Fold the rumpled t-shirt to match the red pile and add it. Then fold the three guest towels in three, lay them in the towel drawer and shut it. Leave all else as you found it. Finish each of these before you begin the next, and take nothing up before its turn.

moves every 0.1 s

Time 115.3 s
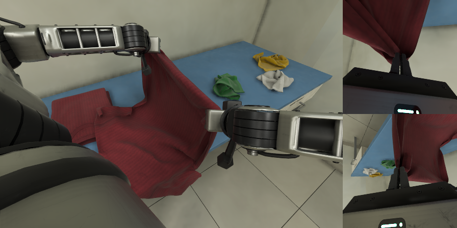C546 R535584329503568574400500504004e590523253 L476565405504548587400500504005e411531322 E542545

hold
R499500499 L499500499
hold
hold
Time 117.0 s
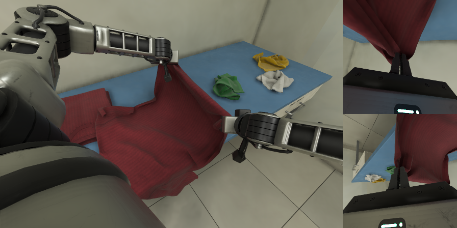C546 R552605342503571570400500505004e591534253 L493586418504560580400500504005e433529336 E542545

R517520512 L517520513496500500500
R517520513499500500500 L517520513496500500500
R517521512498500500500 L517520512496500501500
R518520512 L518520512497500501500e532504506
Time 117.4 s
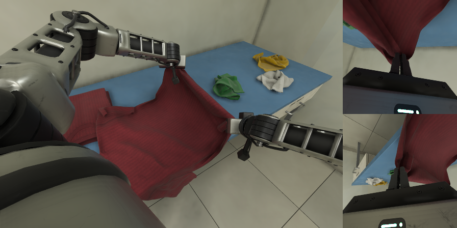C546 R560614348503573568400500505004e588539255 L501595424503565576400500504005e446532340 E542545

R517520512499500500500 L518520512497500500500e532507504
R518520513498500500500 L517520513496500500500
R517520513 L516520513496500500500
R516518512499500500500 L516518511497500500500
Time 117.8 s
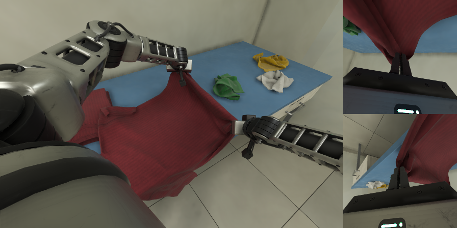C546 R567624354503574567400500505004e583545257 L508604430503569572400500504005e460537341 E542545

R510511507e492514502 L510511506
R503503502 L503503502
L500499500500500500500
hold
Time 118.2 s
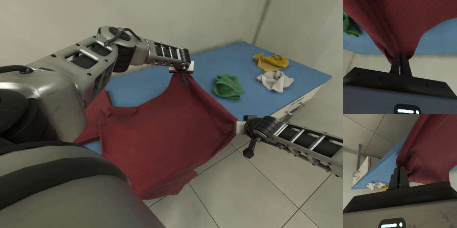C546 R569625355503574567400500505004e581549258 L510606431503569572400500505005e465540341 E542545

hold
hold
hold
hold
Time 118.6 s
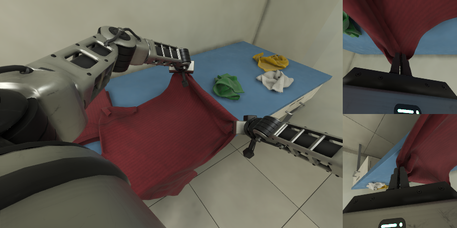C546 R569625355503575567400500505004e581548258 L510606431503569572400500505005e465539341 E542545

L500501501
hold
hold
hold
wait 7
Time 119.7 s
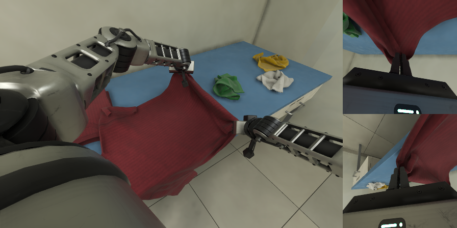C546 R569625355503575567400500505004e581548258 L510606431503569572400500505005e466540341 E542545

R499500499 L499500499 B501500500
R498500497 L498500498 B503500500
R498500497 L497500497 B504500500
R497500496 L496500496 B505500500
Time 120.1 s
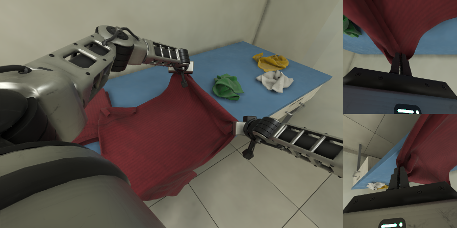C546 R568625354503575567400500505004e582548257 L509606431503569572400500505005e464539341 E542545

R495500495 L495500495 B507500500
R494500494 L494500494 B508500500
R494500493 L494501493 B509500500
R494500492 L493500493 B510500500
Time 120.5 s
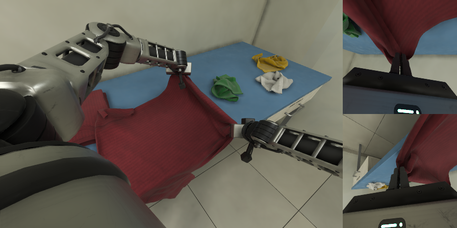C546 R566625351503574567400500505004e583547256 L507606427503569572400500505005e459538341 E542545

R492500492 L493499492 B512500500
R491500491 L492500491 B513500500
R492500490 L491501490 B513500500
R491500490 L490500490 B514500499
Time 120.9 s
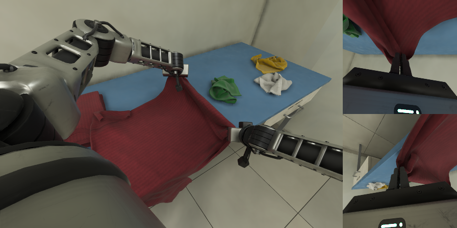C546 R562625347503574567400500505004e586547254 L503606423503569572400500505005e453536340 E542545

R490499489 L491498489 B515500499
R490501489 L490500489 B515500500
R490501489 L489501489 B515500500
R489500488 L489501488 B516500500
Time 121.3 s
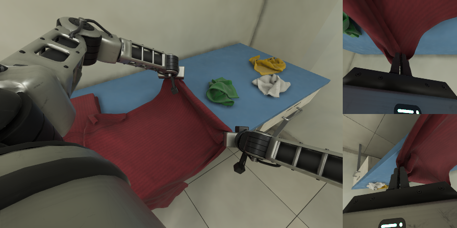C546 R557625342503574567400500505004e588548252 L499606418503569572400500504005e446535339 E542545

R490500488 L490500488 B516500500
R490501488 L489500489 B516500500
R488500488 L489500489 B516500500
R489500488 L489500488 B516500500
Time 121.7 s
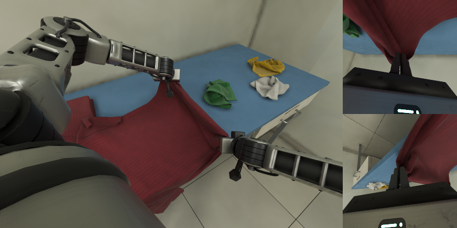C546 R552625336503574567400500505004e590548251 L494606413503569572400500505005e439534338 E542545

R490500489 L490500488 B516500500
R490500489 L490500489 B516500499
R490500489 L490500490 B515500499
R491500490 L490500490 B514500500
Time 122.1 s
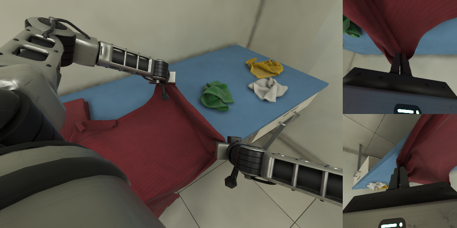C546 R548625331503574567400500505004e591549250 L489606407503569572400500505005e433534335 E542545

R491500490 L491500490 B513500500
R491500491 L492500491 B513500500
R493500492 L493500492 B512500500
R494500493 L493500493 B510500500
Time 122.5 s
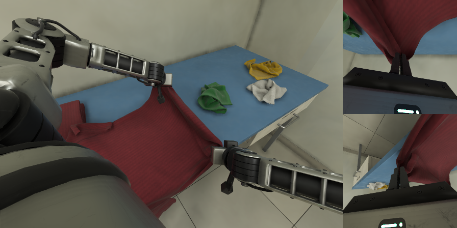C546 R545625328503574567400500505004e591550249 L486606403503569572400500505005e428534333 E542545

R494500493 L494500493 B509500500
R494500493 L494500494 B508500500
R496500495 L495501495 B507500500
R497500496 L497500496 B506500500
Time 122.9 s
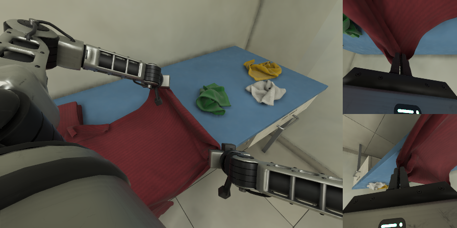C546 R543625325503574567400500505004e591551249 L484606401503569572400500505005e425534332 E542545

R497500497 L497500497 B504500500
R498500498 L498500498 B503500500
hold
hold
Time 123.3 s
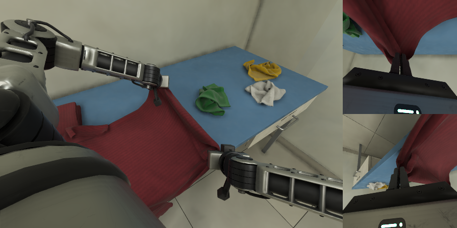C546 R542625324503575567400500505004e592551249 L483606400503569572400500504005e425534332 E542545

hold
hold
L500499500
hold
R500499500e501501500 Le498504499
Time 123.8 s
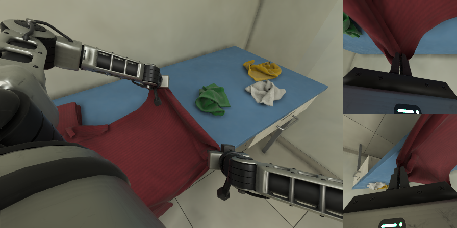C546 R542625324503575567400500505004e592551249 L483606400503569572400500505005e425534332 E542545

Re503503500 Le496508498
Re503504501 Le495510497
Re504504501 Le495512497
Re504505500 Le495513497
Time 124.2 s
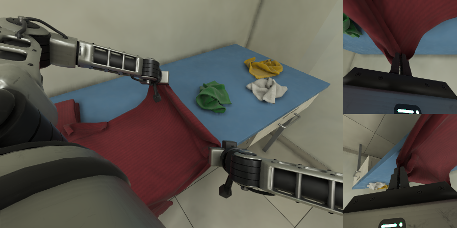C546 R542619324503574567400500505004e593547250 L483600400503569572400500505005e423532331 E542545

Re503506500 L500499500e494515497
Re503505500 Le495516497
Re503506500 Le495516497
Re503506500 Le496516497
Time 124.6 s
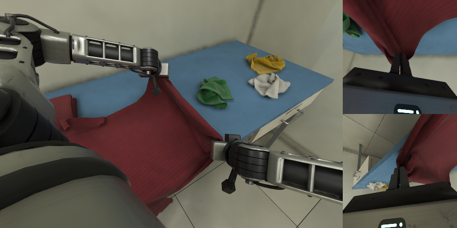C546 R542611324503574567400500505004e594542250 L483592400503569572400500505005e420531329 E542545

Re502506500 Le496515498
Re502505499 Le497513498
R500500500e502504500 L500501500e498511499
Re501503500 Le499508500
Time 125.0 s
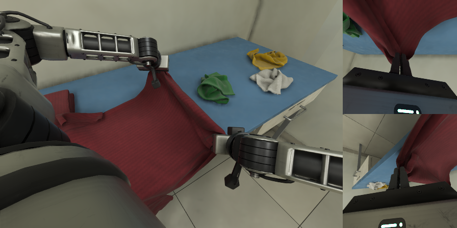C546 R542604324503574567400500505004e595537249 L483585400503570572400500504005e419530328 E542545

R500501500
hold
hold
hold
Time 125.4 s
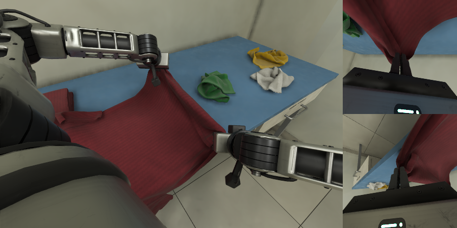C546 R542603324503575567400500505004e596536249 L483584400503569572400500505005e419530328 E542545

hold
L501502501
R503503503499500500500 L505507505499501500500
R506506507498500500500 L510512509
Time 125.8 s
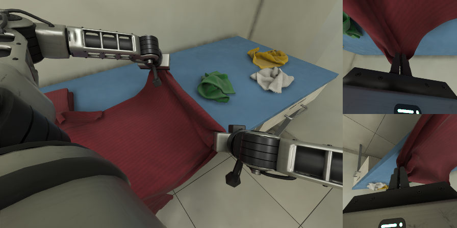C546 R543604325503575566400500505004e595536250 L485586402504570571400500505005e420530329 E542545

R507508508497500500500 L512514511499502500500
R507507507 L512514512499502500500
R507507507498500500500 L512513511499502500500
R507507507497500500500 L513513511498502500500
